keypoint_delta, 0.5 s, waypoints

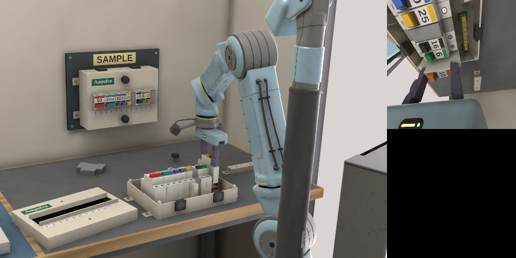R 52 518 1486, 0 100 0, -53 0 85, 44. Base. Camera 621, 1 28 96, 100 -4 0

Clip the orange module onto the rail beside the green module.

R496511497496501507506501491 B500500500
